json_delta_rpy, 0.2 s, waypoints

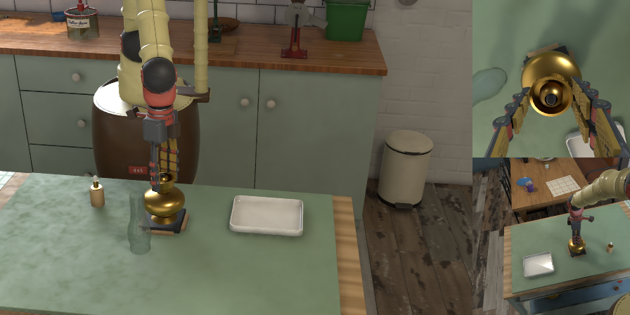R 574 139 146, 1 0 -100, -93 37 -1, 56. Camera 1862 339 914, -88 -1 -48, -2 100 2

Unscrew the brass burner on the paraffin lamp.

{"arm": {"position": {"x": 0.0, "y": -0.8, "z": 0.3}, "rotation": {"roll": 0.3, "pitch": 0.5, "yaw": 26.5}, "grip": 0.35}}
